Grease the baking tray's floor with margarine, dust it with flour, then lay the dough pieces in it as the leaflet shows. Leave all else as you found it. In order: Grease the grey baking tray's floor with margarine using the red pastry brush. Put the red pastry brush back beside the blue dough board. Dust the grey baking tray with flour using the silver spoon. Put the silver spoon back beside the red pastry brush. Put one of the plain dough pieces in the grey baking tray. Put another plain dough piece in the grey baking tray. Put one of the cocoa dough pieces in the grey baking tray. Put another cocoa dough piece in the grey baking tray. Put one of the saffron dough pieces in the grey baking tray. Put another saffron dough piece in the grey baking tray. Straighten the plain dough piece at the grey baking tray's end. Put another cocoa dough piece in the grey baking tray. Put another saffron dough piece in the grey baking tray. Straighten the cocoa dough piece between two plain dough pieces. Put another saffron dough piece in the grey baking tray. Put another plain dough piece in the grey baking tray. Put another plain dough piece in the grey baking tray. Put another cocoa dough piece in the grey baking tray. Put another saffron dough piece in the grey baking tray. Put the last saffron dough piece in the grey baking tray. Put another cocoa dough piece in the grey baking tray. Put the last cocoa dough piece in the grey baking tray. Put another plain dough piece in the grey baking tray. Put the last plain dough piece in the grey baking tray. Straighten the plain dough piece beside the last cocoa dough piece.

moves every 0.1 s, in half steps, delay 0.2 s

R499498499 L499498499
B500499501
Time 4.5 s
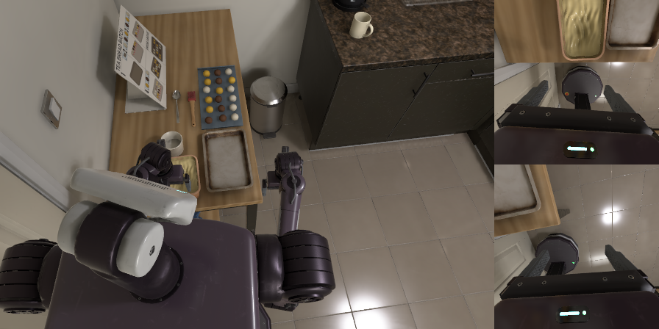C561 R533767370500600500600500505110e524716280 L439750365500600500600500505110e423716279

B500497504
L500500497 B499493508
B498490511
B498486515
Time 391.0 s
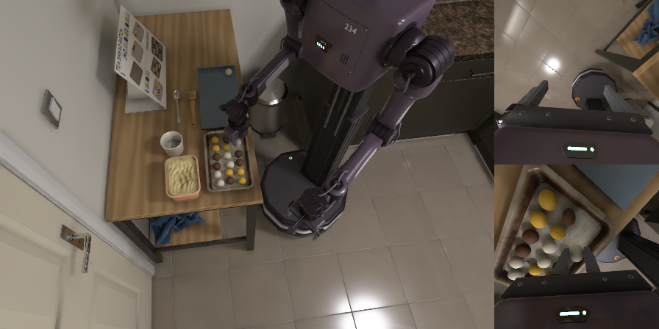C561 R492791439500600500567500574027e550716506 L552778344501600500431500573110e614720408

hold
hold
hold
hold
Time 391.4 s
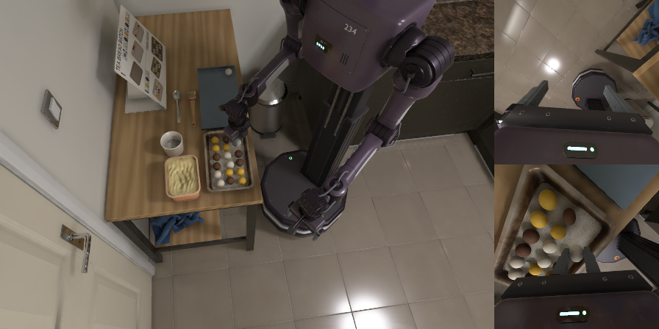C561 R492791439500600500567500574027e550716506 L552778343501600500431500573110e614720408

hold
hold
hold
hold
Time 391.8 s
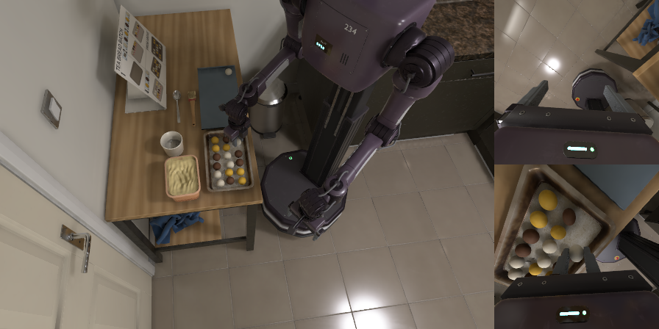C561 R492791439500600500567500574027e550716506 L552778343501600500431500573110e614720408

hold
hold
R500510503500510500500
R500524503500518500500
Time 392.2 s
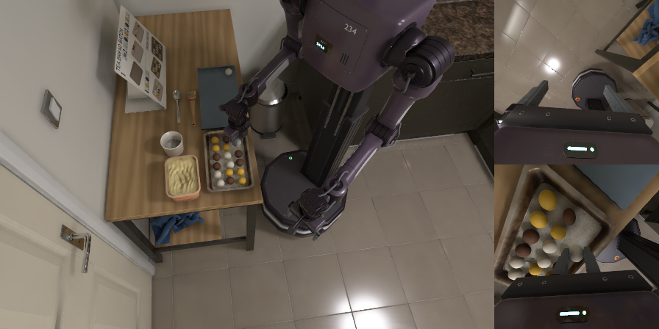C561 R492791439500600500567500574027e550716506 L552778343501600500431500573110e614720408

R501532501500512500500
R501536501
R501530501
R501522501500500500509
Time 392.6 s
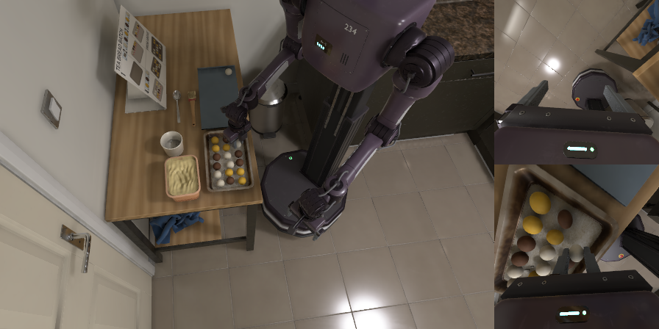C561 R492796440500600500573500568027e550717505 L552778343501600500431500573110e614720408

R501510501
R501502501
hold
hold
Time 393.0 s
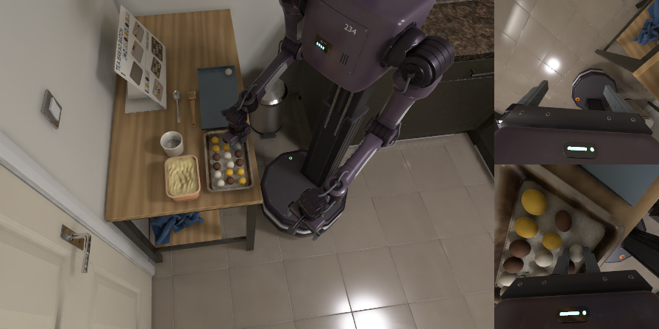C561 R492801440500600500573500568027e548717505 L552778343501600500431500573110e614720408

hold
hold
hold
hold
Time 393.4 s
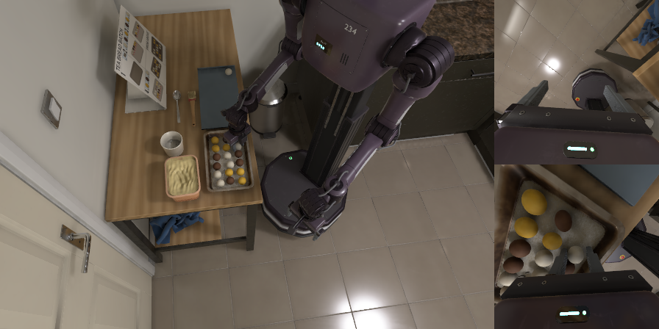C561 R492801440500600500573500568036e548717505 L552778343501600500431500573110e614720408

hold
R501462501
R501428507500500503500
R499432538501500513500
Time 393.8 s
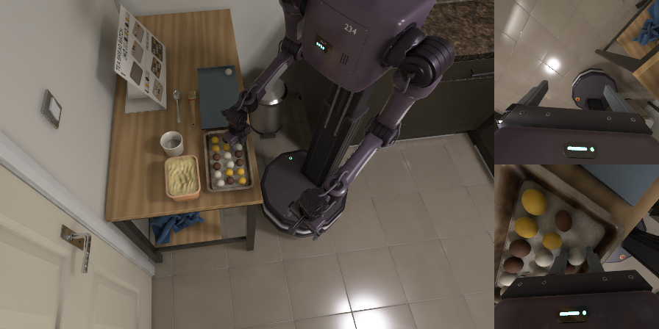C561 R492800440500600500573500568036e548717505 L552778343501600500431500573110e614720408

R497452575503498521508
R495474596504496526500
R491490604503496527500e471436623
R490498606500494524500
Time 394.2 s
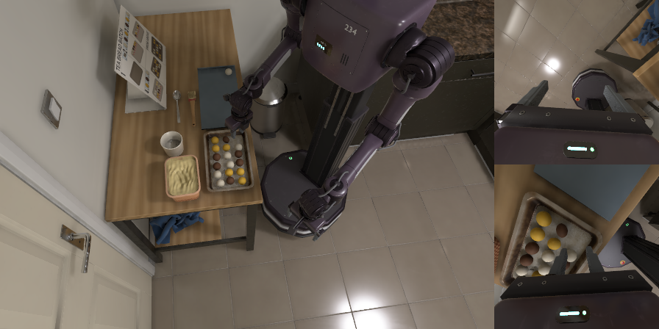C561 R491786450488599501572507569036e551713517 L552778343500600500431500573110e614720408

R487500603499492517500
R486500601498492510500e535442551
R483502601498490504500
R479502599497488500500
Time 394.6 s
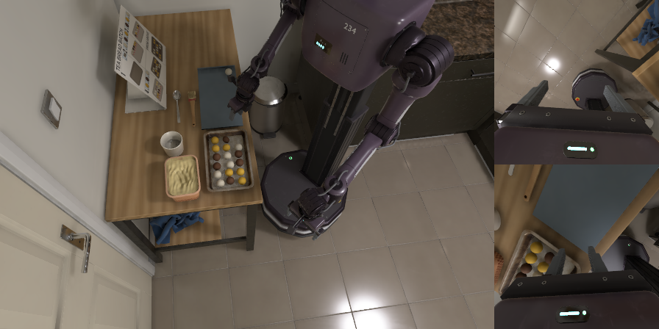C561 R488786473473596501567518572044e549698540 L552778344501600500431500573110e614720408

R478504601496488496500e528472513
R479504599496488490500e503478516
R480502601496490487500e486482518
R482498600498492486500
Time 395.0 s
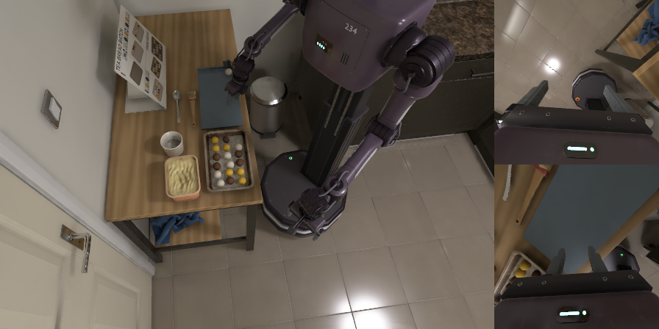C561 R484787496475597496560519577044e558689545 L552778343501600500431500573110e614720408

R483494601499494487500e482494510
R487490603501498486500e490504501
R492486602504502486500e490514492
R494482602506506486500e483508499
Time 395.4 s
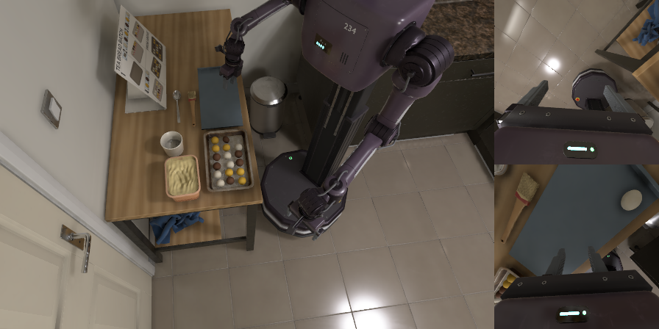C561 R479786518485599493558515580044e555686549 L552778344501600500431500573110e614720408

R499484600508510485500e477510499
R499502595506510486500e470510500
R501522582506508489500
R503518548505504493500
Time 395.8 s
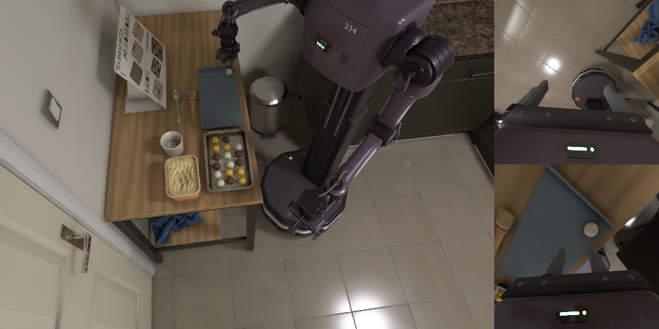C561 R478783541495600497563505577044e552688548 L552778344501600500431500573110e614720408

R502504514503502497500
hold
hold
hold
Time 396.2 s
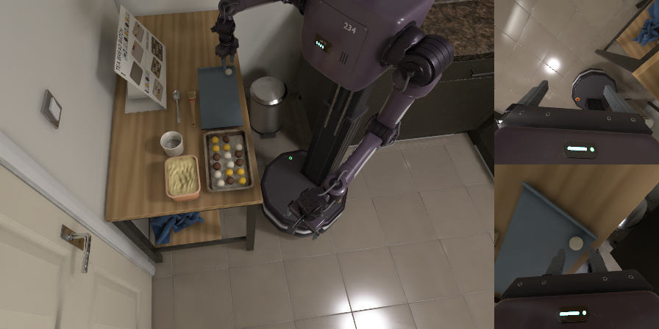C561 R478787550500600500566500575044e547689549 L552777344501600500431500573110e614720408

hold
R503500500
hold
hold
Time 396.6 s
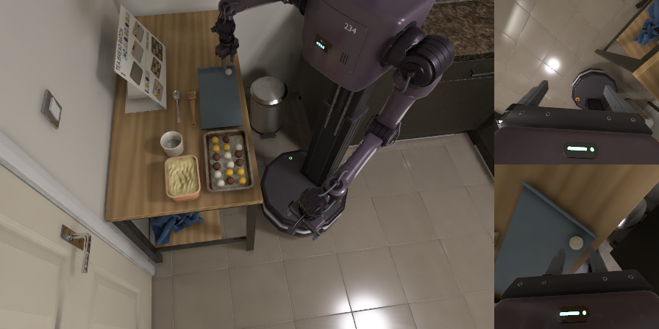C561 R478787549500600500566500575044e547689549 L552778344501600500431500573110e614720408

hold
R503538497
R503572497
R501562499
R501532501
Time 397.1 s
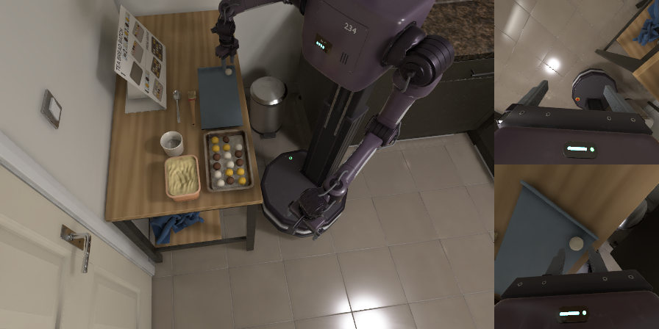C561 R478790549500600500566500575044e546690548 L552778344501600500431500573110e614720408

R503512500
hold
hold
R503498500501500501497
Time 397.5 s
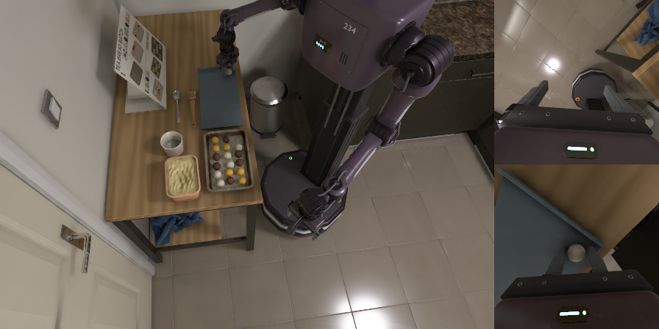C561 R478800549500600500566500576044e543693546 L552777344501600500431500573110e614720408

hold
R503498500500500500500
hold
hold
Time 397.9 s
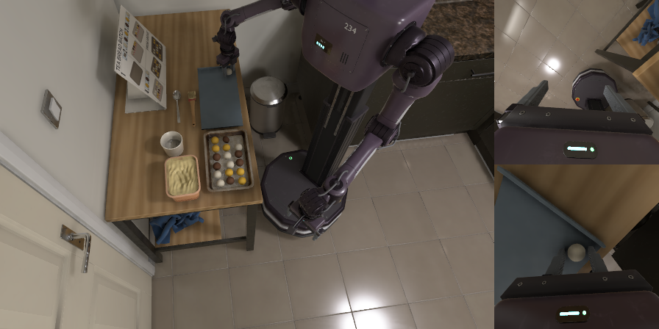C561 R478800549500600500566500576044e544693545 L552778344501600500431500573110e614720408

R503498500500500500497
hold
R500498500500500500497
hold
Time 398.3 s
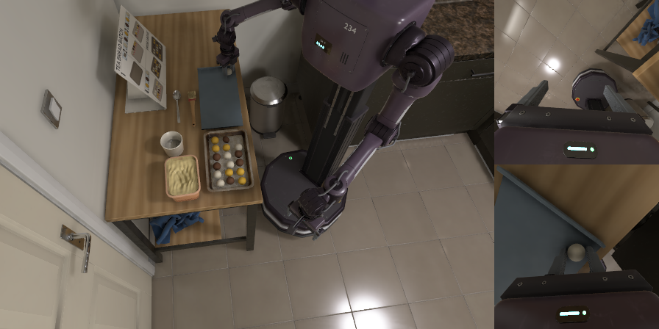C561 R478799549500600500566500576038e544693546 L552778344501600500431500573110e614720408

R503500500500500500497
hold
R503500500500500500497
hold
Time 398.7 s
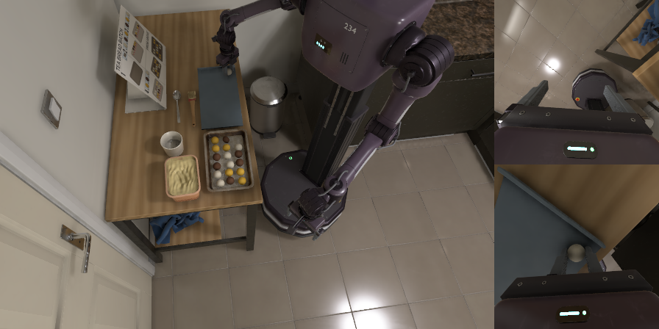C561 R478799549500600500566500576033e543693546 L552778344501600500431500573110e614720408

hold
R503500500500500500497
hold
hold
R503500500499500501497
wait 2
R503464500
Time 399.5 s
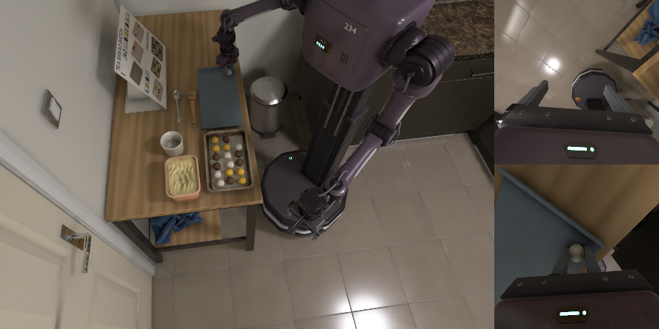C561 R478799549500600500565500576028e543693546 L552778344501600500431500573110e614720408

R505432493500500500497
R509436462500500506500
R512458427497500511500
R515480406495498512500
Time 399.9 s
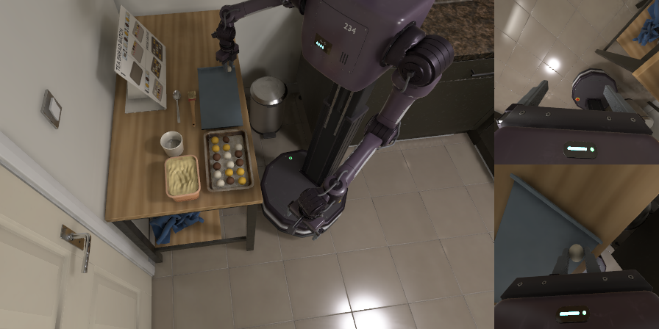C561 R478792549500600500566500576027e546691547 L552777344501600500431500573110e614720408

R517498399494498514500
R517506396495500515500
R517506396498500515500e544508474
R515504397499500514500
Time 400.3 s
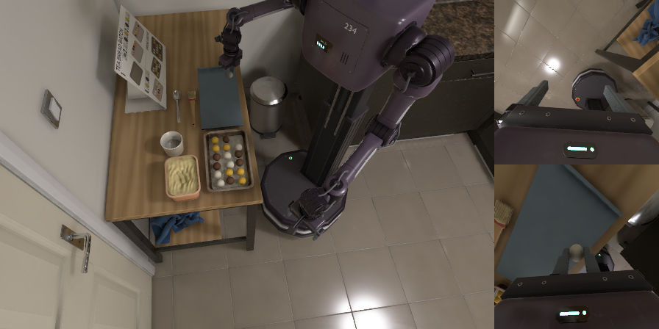C561 R481787530491600497565509576027e557692543 L552778343501600500431500573110e614720408

R517502399502500511500
R517502399505502512500
R515502400507502510500e499506493
R515500400508502506500e474512501
